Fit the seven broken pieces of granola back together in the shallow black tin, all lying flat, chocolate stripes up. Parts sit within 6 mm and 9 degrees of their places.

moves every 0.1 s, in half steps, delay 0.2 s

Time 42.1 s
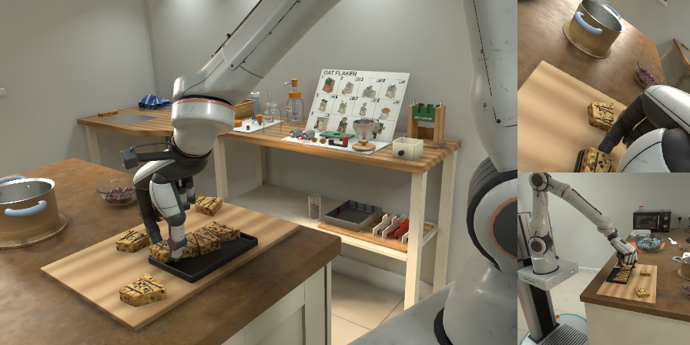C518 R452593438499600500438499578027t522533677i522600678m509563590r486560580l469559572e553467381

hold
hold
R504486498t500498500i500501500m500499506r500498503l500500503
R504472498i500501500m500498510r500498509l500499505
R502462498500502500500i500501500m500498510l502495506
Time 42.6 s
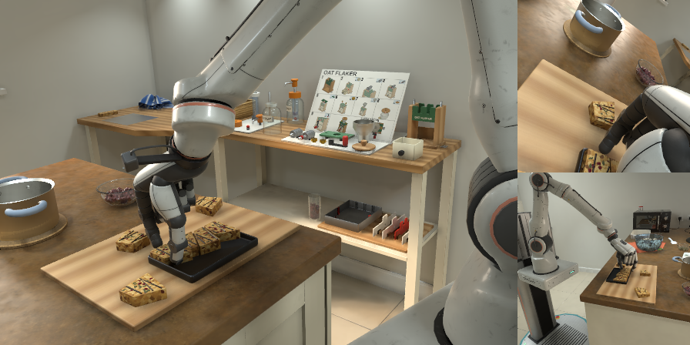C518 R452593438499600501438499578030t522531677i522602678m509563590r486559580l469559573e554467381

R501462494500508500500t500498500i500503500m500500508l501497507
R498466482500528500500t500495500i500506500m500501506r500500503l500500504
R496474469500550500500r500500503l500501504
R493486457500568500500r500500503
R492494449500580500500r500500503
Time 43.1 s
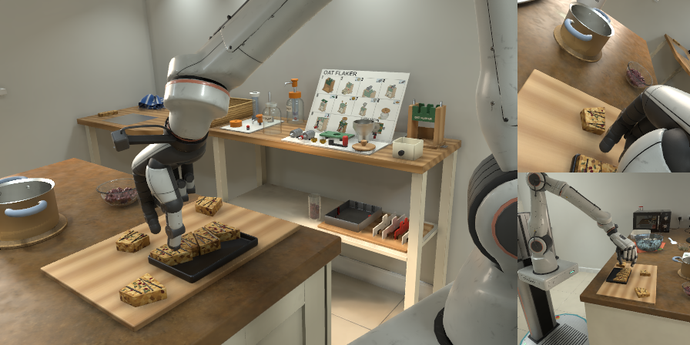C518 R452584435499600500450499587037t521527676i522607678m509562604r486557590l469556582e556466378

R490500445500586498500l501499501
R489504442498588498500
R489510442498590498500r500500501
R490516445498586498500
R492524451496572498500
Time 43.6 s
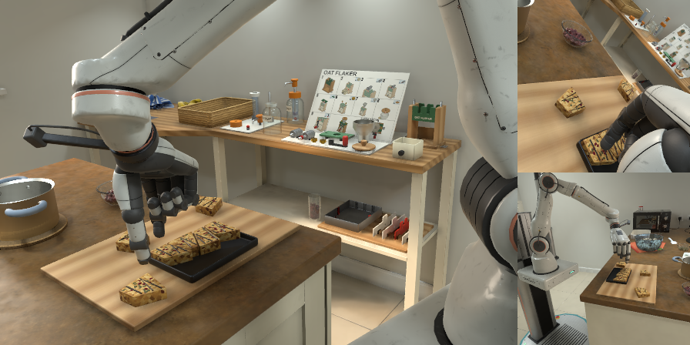C518 R449583421497600501525500597039t522525676i522609678m509562605r486557593l470555584e536472377

R496526465496552498500
R500518482498530498500
hold
R502500500
hold
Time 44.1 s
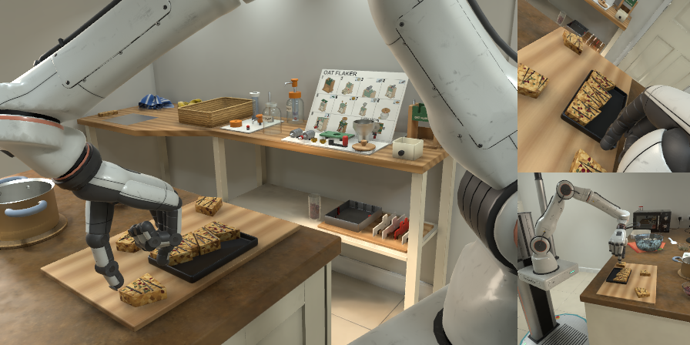C518 R448588411499600501569500573039t522525676i522609678m509562605r486557594l470555584e522480377

hold
hold
R502508498
R502518498
R502524498
R502524500t500503500i500498500
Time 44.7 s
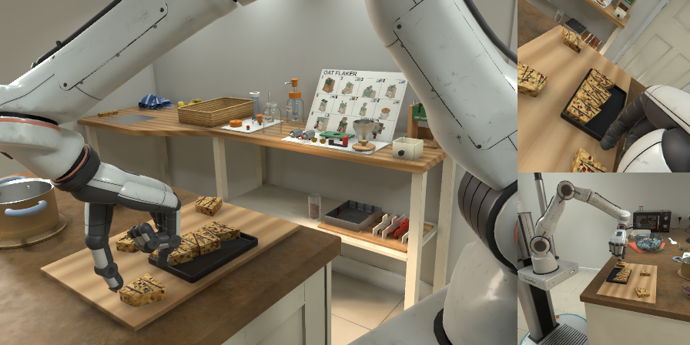C518 R448590411499600500568500573039t522525676i522609678m509562605r486557594l470555584e521480377

R502522500t500506500i500495500
R502516500
Rt500505500i500495500
R504500500t500504500i500495500
Rt500504500
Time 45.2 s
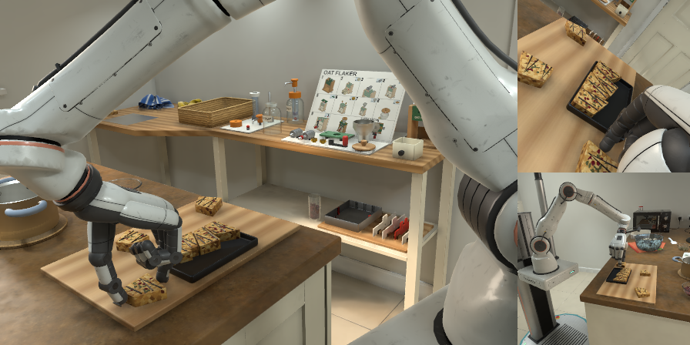C518 R447595411499600501568500573032t522530677i522604678m509562605r486557594l470555584e519482377

Rt500502499i500497499r500500499
Rt500506499i500494499m500500496r500500496l500501497
Rl501500496
Rt501507499i501493499m500500495r500500496l501501496
Rt501508499m500500495r500500496l501501496
Ri501493499r500500496
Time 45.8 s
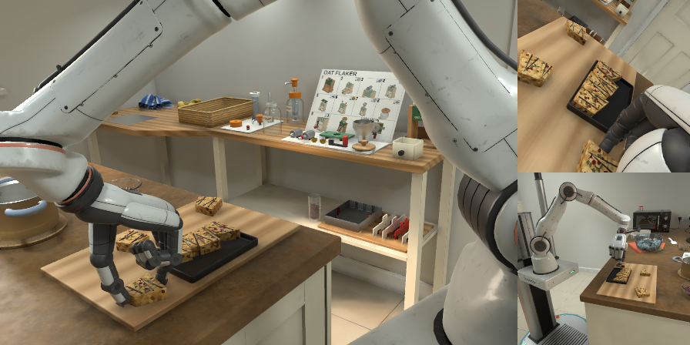C518 R448595411499600500568500573029t521532676i521602678m509562601r486557590l470556581e519481377

Rm500500496r500501496l500501497
R502496500m500500496r500501496l500501497
R502484500
R502470500t500507499i500492499m500500496r499501496l500501497
R504460500500496500500
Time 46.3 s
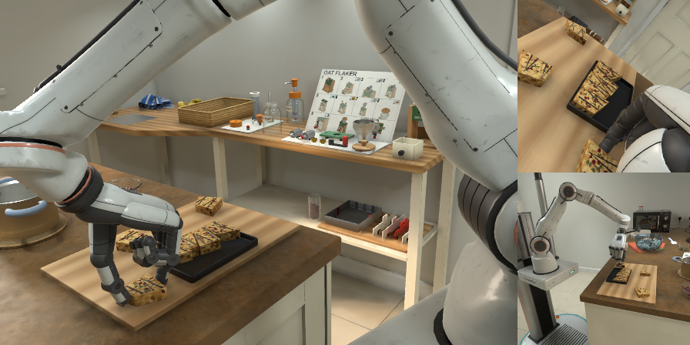C518 R448595411499600500568500573029t522532677i522602678m509562594r486558584l470558576e520481377

R506458503500490500500m500501497r499502498l500501498
R515466512500472500500
R522476521500452500500m500501498r500502499
R531484530500432500500
R534490534500420500500
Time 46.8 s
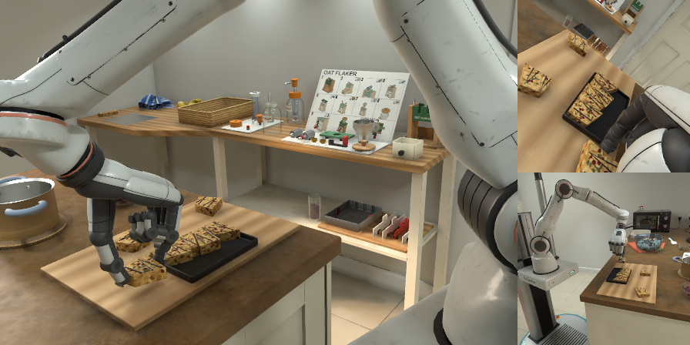C518 R449586413499600500556500583029t521532677i521601678m509563590r486559580l469559573e530475376

R536494536500414502500
R536496538502416502500
R538498537502416502500
R536500534502416502500
R531498530502430502500
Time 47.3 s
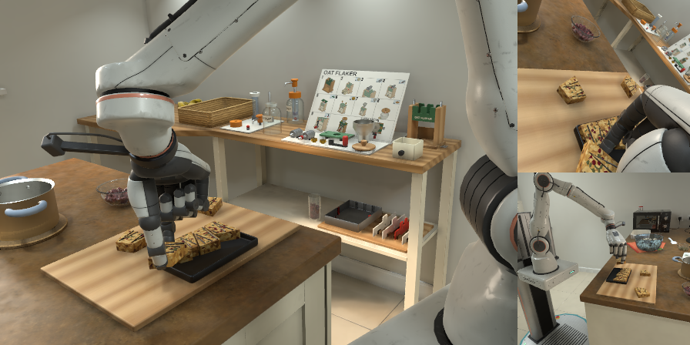C518 R458584423500600500484500599030t521532677i521601678m509564589r486560580l469559573e558466376

R525498523500446502500
R520498520500454502500
R516498518500462502500
R514498516500470502500
R513496514500474502500
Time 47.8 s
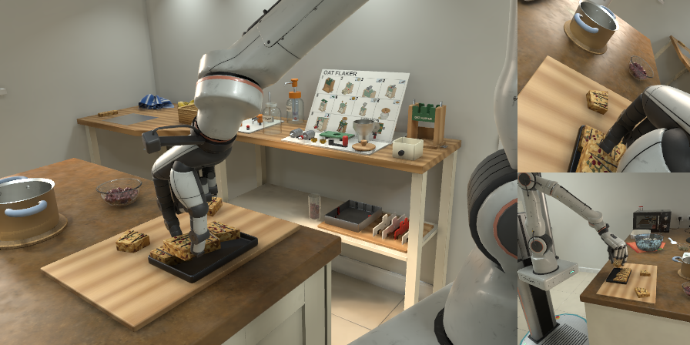C518 R464585429500600500433500574030t521532677i521601678m509564589r486560580l469559573e570465374

R513498512500476502500
R511498509500478502500
R509498509500480500500
R509498509500480500500
R509500509500480500500
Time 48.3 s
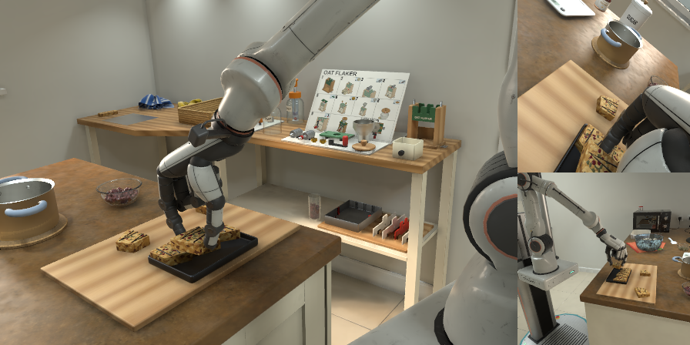C518 R467585433499600500417499556030t521532677i521601678m509564589r486560580l469559573e572465373

R511500509500480500500
R511498509500478502500
R511498511500476502500
R511498511500472500500
R515498514500466500500
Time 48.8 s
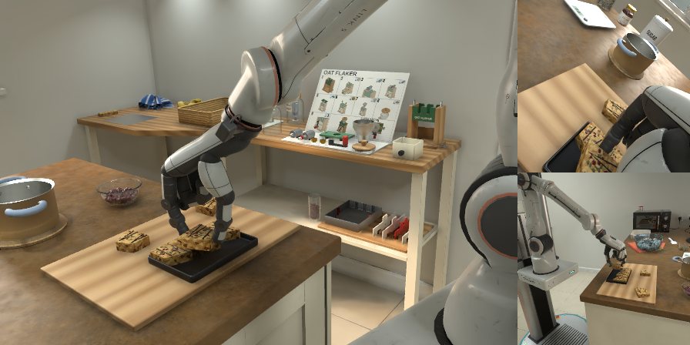C518 R469585435499600500408499539030t521532677i521601678m509564589r486560580l469559573e570465374

R516498516500462500500
R518498518498458502500
R521500525498446502500
R525502529500438500500
R531504532500428498500
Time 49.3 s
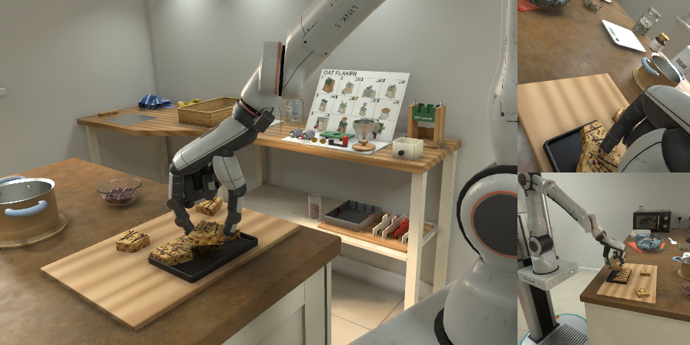C518 R473584440499600500400499505030t521532677i521601678m509564589r486560580l469559573e565466380

R534506534500420498500
R532512534498426500500t499507499i502492499r499501499
R525516527498442498500
R518512516498462496500
R509506505
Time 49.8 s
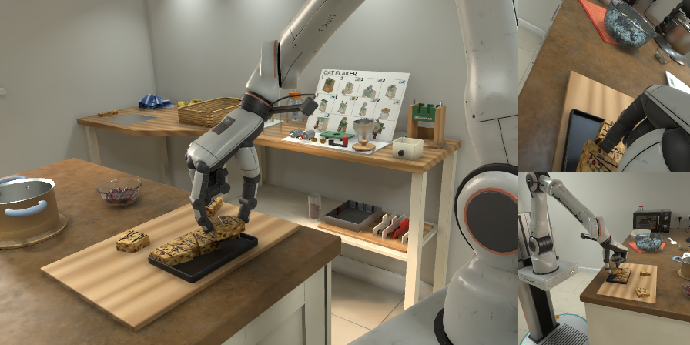C518 R480586448497600501418498443030t521532677i522601678m509564589r485561580l469559573e554470399

R504502500498496498500
hold
hold
R506500499500504498500
R510502499500506498500
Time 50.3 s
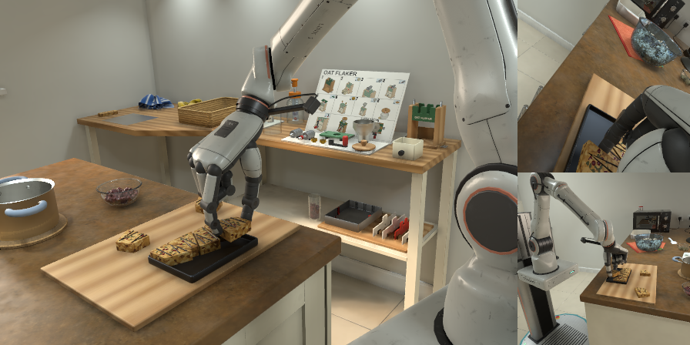C518 R481588450499600500426499433030t520532677i522601678m509564589r485561580l469559573e552472402

R508504499500506500500t501508499i500493499
R506508501
R504512500
R502512498
R500510498
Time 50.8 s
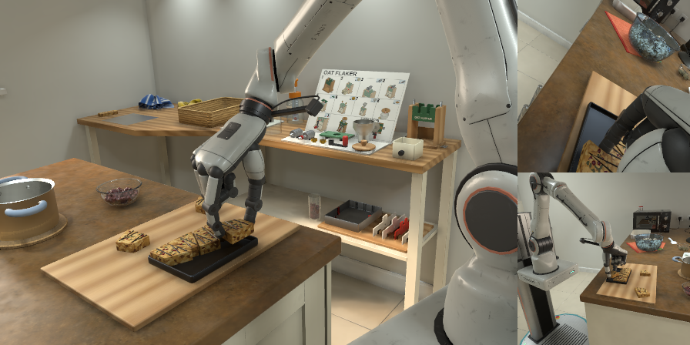C518 R483589450499600500423499436029t520532677i521602678m509564589r485561580l469559573e553472402

R502510498t501506499i500494499
R502508500t500502500i500498500
R502506500t500499500i500501500
Rt500499500
R502500498t500498500i500502500
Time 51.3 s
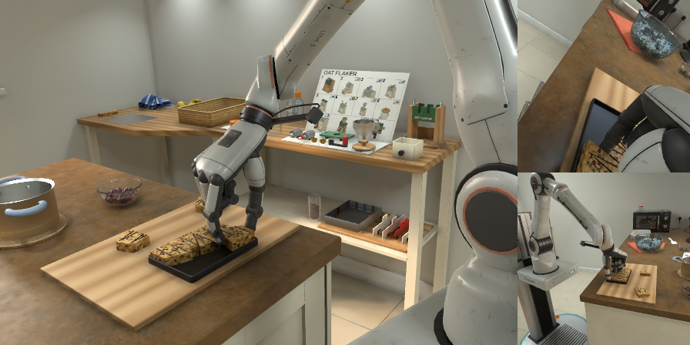C518 R483593450499600500423499436030t520531677i521602679m509564589r485561580l469559573e552472403

Rt500498500i500502500
Rt500496500i500504500m500499503r500499502l500499502
Ri500503500m500499508r500498506l500500504
Rt501498500i500501500m500497510r500498505l500499505
R502496498m500499510r500498509l502496505
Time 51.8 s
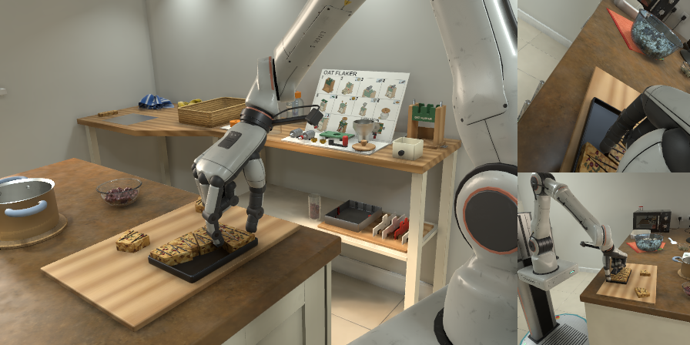C518 R483593450499600500423499436036t520528677i521606679m509563591r485560581l469559574e552472403

R502486498m499500508l502497505
R502472500r500499506l501499505
R502462504502502500500m500501503l500501504
R499458510502506500500t500499500i500501500r500500502l500500503
R488464531500518500500
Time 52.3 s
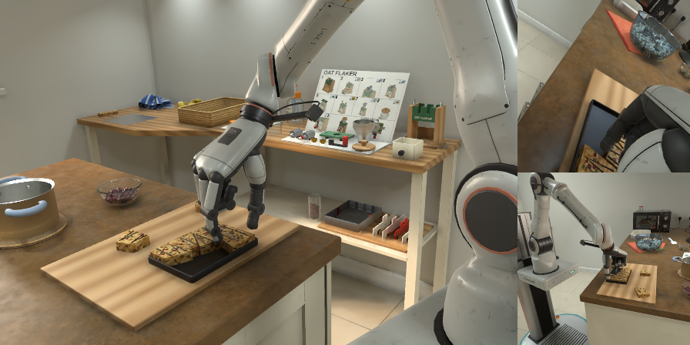C518 R483589450499600500423500436036t521527677i521607679m509561604r486557592l469556582e553471401

R479474558500532500500
R471486579498544500500l501500500
R465492595500552500500
R462498600502554502500
R462504598502554502500
